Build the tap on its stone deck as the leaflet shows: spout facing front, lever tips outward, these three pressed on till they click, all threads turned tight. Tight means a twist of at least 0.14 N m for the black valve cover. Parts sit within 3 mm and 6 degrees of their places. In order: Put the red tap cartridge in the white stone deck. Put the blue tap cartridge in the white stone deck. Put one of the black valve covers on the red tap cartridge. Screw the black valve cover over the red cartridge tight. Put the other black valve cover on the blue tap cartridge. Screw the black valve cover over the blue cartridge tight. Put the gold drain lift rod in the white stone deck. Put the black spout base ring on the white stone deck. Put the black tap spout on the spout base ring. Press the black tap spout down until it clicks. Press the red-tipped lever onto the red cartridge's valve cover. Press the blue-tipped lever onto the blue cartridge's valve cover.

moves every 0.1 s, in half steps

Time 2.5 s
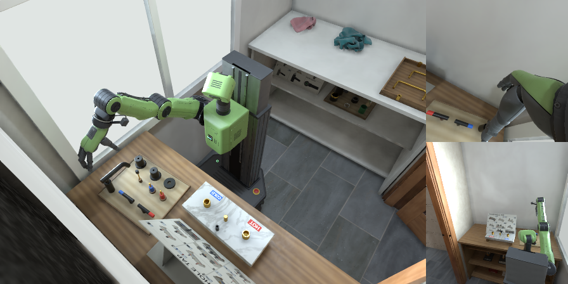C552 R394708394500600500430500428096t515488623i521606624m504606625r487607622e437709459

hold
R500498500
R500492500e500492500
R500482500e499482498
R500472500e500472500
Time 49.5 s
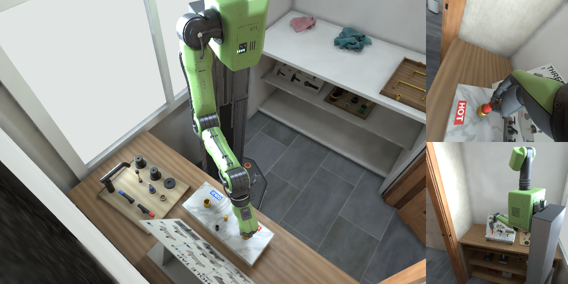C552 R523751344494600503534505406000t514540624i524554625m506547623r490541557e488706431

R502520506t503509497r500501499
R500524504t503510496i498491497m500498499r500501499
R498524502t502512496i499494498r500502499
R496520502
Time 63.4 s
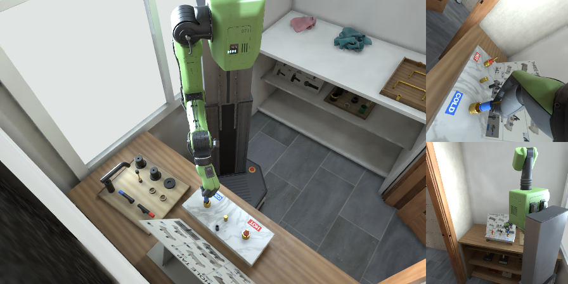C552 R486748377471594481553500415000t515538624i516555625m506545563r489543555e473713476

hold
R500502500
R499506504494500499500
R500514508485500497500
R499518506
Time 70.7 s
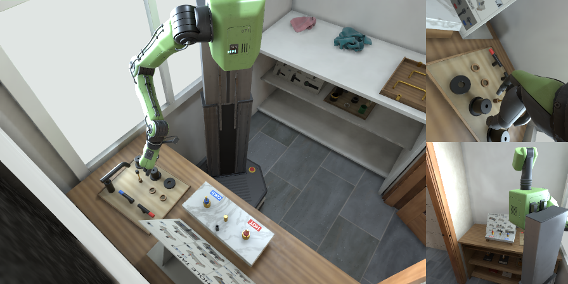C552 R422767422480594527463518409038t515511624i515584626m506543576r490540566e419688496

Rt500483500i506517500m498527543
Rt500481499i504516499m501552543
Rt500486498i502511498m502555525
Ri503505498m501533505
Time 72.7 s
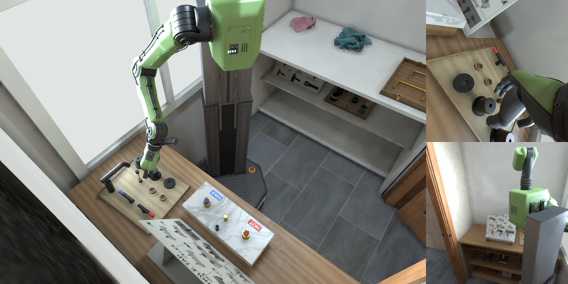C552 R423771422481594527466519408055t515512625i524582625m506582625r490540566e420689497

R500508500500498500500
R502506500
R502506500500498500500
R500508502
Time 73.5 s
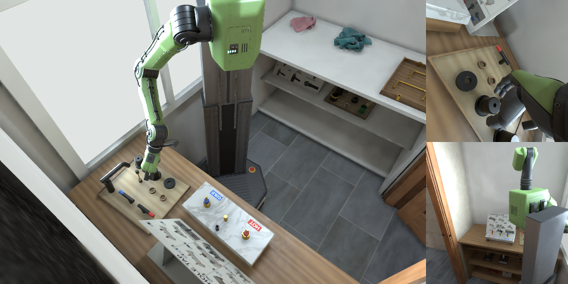C552 R423775422481595527468520407056t515511625i524582625m506582625r490540566e423691497

R500522500502498500500
R500514500
hold
hold
Rt500504500i500496500m500496500
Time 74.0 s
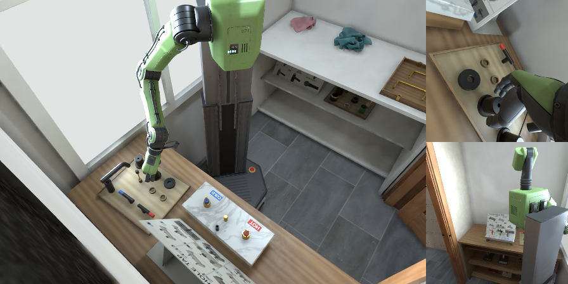C552 R423778422481594527469521407056t515511625i524582625m506582625r490540566e425693496

Rt500505500i500495500m500495500
Rt500505500i500495500m500495500
Rt500504500i500495500m500495500
Rt500504500i500495500m500495500
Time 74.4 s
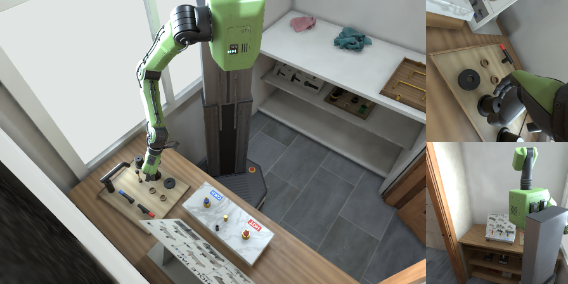C552 R423778422481594527469521407046t515516625i524577625m506577625r490540566e425693496

Rt500504500i500495500m500495500
Rt500504500i500495500m500495500
Rt500505500i500495500m500495500
Rt500499500i500495500m500495500
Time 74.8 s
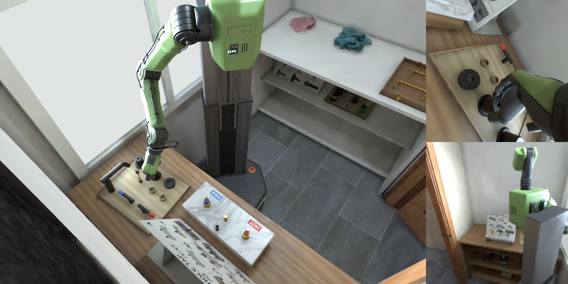C552 R423778423481594527469521407035t515520625i524570626m506570625r490540566e425693496

Rt500502500i500499500m501500500
Rt500509498i499497499m500498499r500500499
Rt501517496i499495498m500496498r500500497
Rt502519496i499492498m499493498
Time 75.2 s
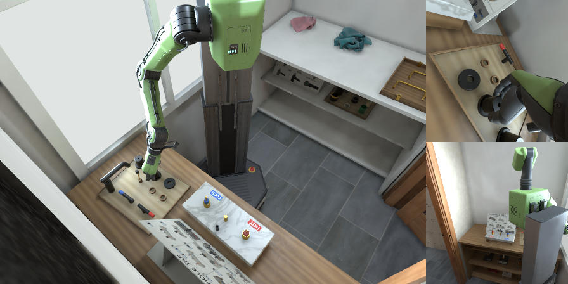C552 R423778423481594527469521407033t515522624i524569625m506569625r490540565e425693496

R502492500i499491498m500492497r500500497
R503480495i499490498m500491497r500500497
R513466485501494504500t501516496r500500497
R525456472501488506500r500500497
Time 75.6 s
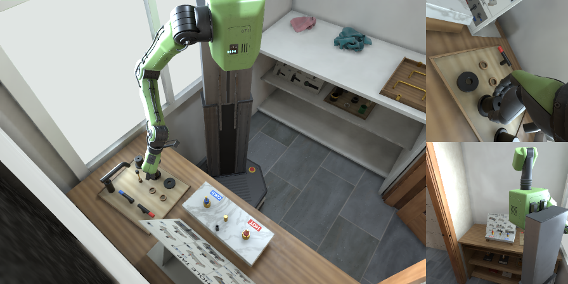C552 R424774421480594527471520407032t516523624i524569625m506569625r490540561e423692496

R542446455499482504500
R553442440495476503500r500501497
R561446430490472502500
R564454427487472499500
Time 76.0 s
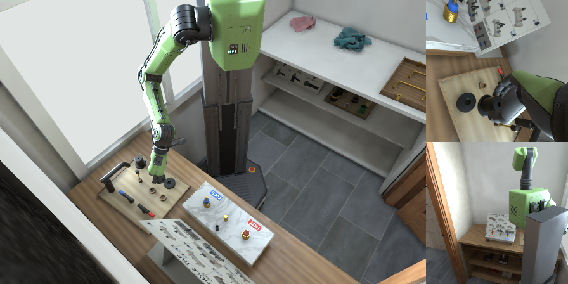C552 R434762408473594519487516402032t516523624i524569626m506569625r490541557e427696492

R564458427485472497500r500501499
R566460427483474497500
R566460425483476497500
R566462425485478499500r499501499
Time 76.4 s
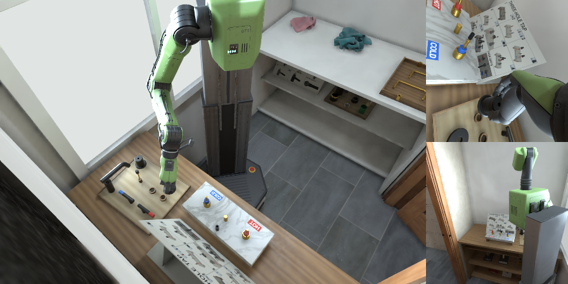C552 R448753391472596502507504400032t516523624i524569626m506569625r490542556e437704484

R566464423492482500500
R567466421496484499500
R567466421498484500500
R567468421502482500500
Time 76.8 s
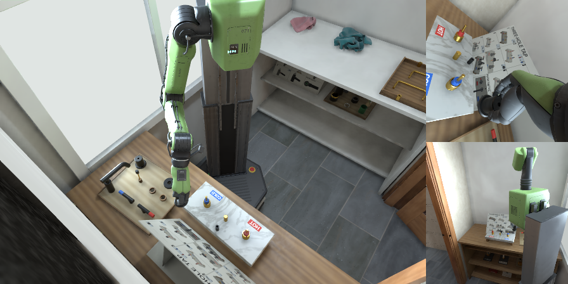C552 R463746373473596494520500402032t516523624i524569625m506569625r489543556e452710470

R569470420508482500500
R569472418513480501500
R568472416515476503500
R569474418515472505500
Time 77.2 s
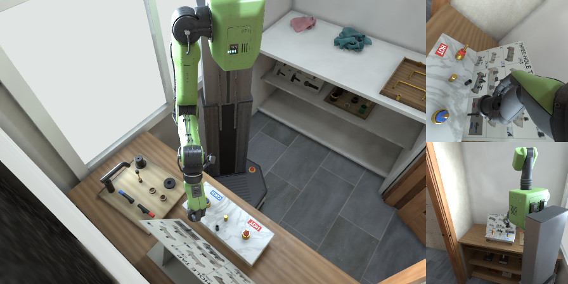C552 R477740355472596499535509407032t516523624i524569625m506569625r489543556e469709447

R566476423515472505500
R557478433513474505500
R543482452509480504500
R527490472504488501500
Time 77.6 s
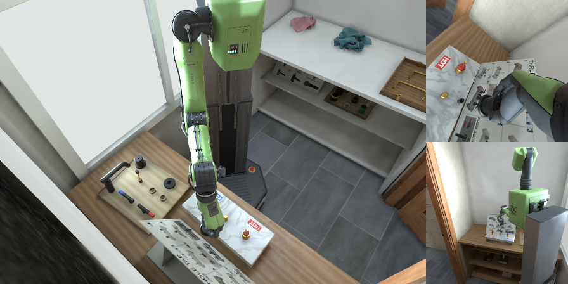C552 R489735341468595503552520417032t516523624i524569626m506569625r489543556e479700428

R512496489502494500500
R504498499500498500500
hold
hold
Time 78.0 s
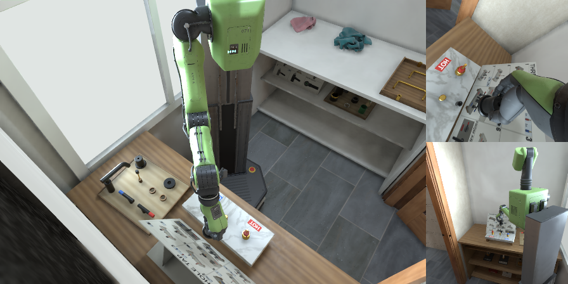C552 R491735339467594503554521418032t516523624i524569626m506569625r489543556e480699426

R502500502497504496500
R500500502497510495500
R499500504497512495500
R499500504497510495500
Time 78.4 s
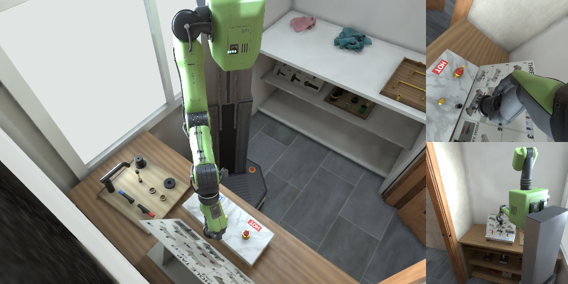C552 R491735340470596503550518415032t516523624i524569626m506569625r489543556e480700427

R500500502
hold
hold
B500500505
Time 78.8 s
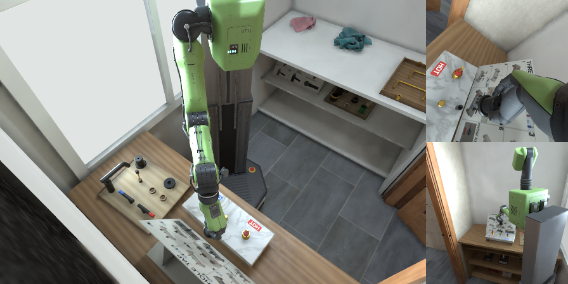C552 R491735340472596503548517414032t516523624i524569626m506569625r489543556e480700428

B500500519
B500500537
R504498499 B500500550
R506498499 B500500554
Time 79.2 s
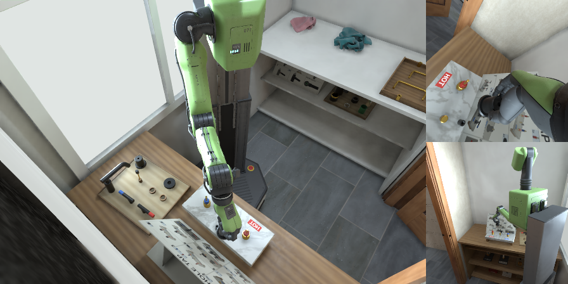C552 R506735338472596500556516419032t516523624i524569626m506569625r489543556e487700425

B500500548
B500500533
R496500502 B500500513
R494500502
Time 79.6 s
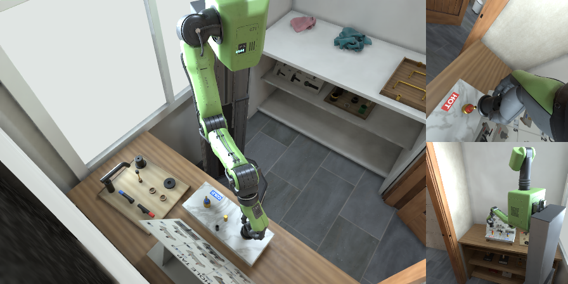C552 R524735339472596497564517425032t516523624i524569626m506569625r489543556e494700422

hold
hold
hold
hold
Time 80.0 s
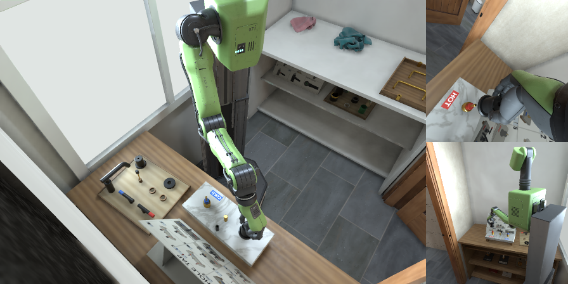C552 R522735339472596497564517425032t516523624i524569626m506569625r489543556e494700422

hold
hold
hold
R500498500500502500500
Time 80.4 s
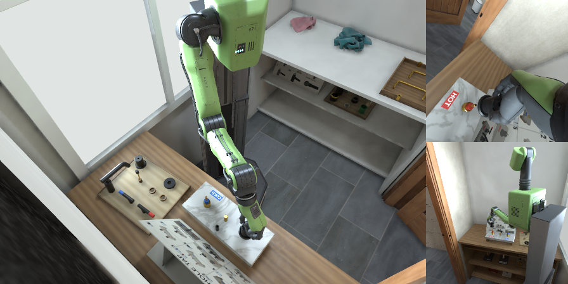C552 R522735339472596497564517425032t516523624i524569626m506569625r489543556e494700422

hold
hold
R502508508500494502500
R506520516500488504500
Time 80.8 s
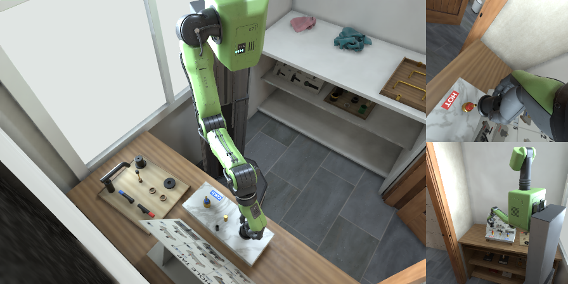C552 R522736339471596497565517426032t516523624i524569626m506569625r489543556e494701423

R510532524500480506500t500516497
R512542528498476508500
R508554522500482506500
R504558508500488504500
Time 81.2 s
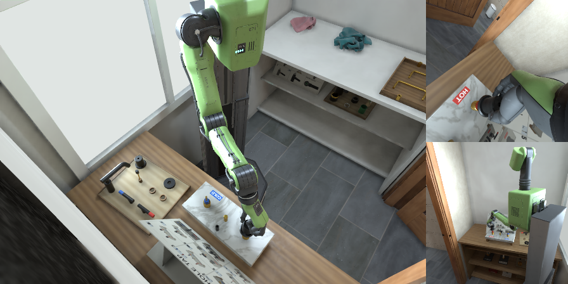C552 R524743344468594492573520435032t515522624i524569625m506569625r489543556e495703428

R502552502500492504500
R500538500
R500526500
R502516502
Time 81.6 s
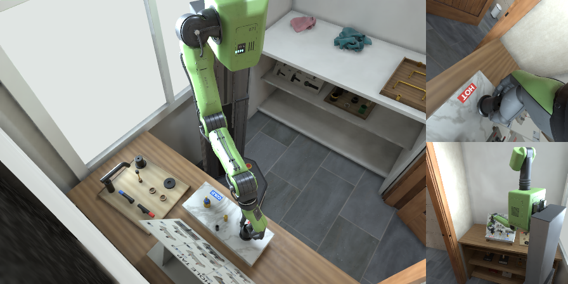C552 R524754344466594491576522438032t515522624i524569625m506569625r489543556e495703428

R502508502
hold
Rt503517496
hold
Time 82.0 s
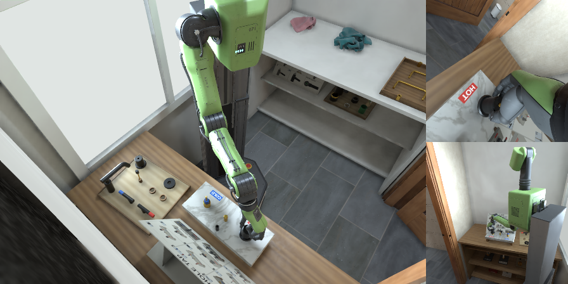C552 R524755344466594491576521438032t514522624i524569625m506569625r489543556e495703429

R500502502
R498510502498504498500t503515497i499492498
R498518502498510494500
R496522502498512494500m500492497
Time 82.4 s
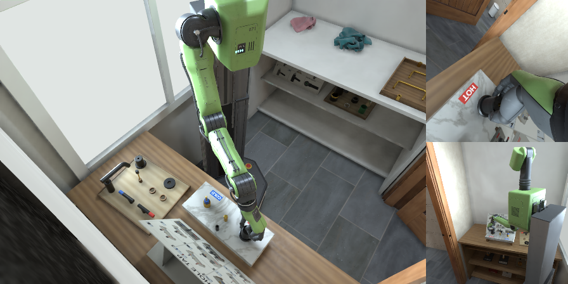C552 R524758344468594491574519435032t514522624i524569625m506569625r489543556e494704429

R496522500500514492500t503514497
R494514496506530488500
R492508494516546484500i499494498m499494498
R490508492528564480500
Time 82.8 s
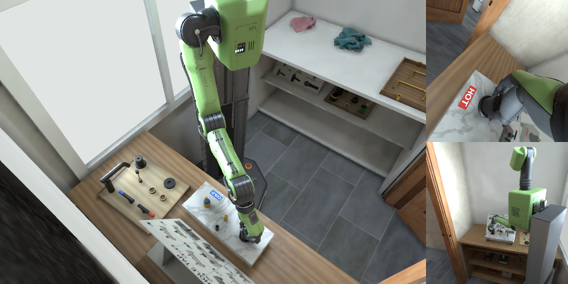C552 R524760344476597502560517422032t515521624i524568625m506568624r489543556e493703427

R490508490534578478500
R490508492536584480500
R490508494538586486500
R490508496538590490500
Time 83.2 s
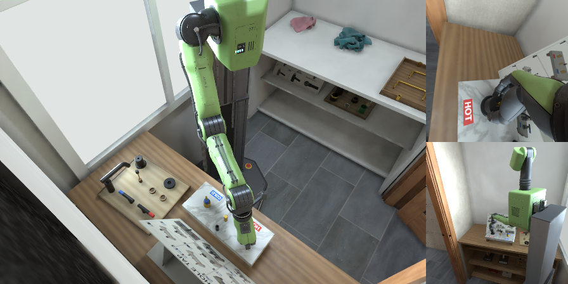C552 R523760343502594534509534406034t516519625i524567624m505568624r489543556e494697417

R490508498536592494500
R492506502534592496500i499496500m501494499
R494508506530592500500
R496508508526590502500
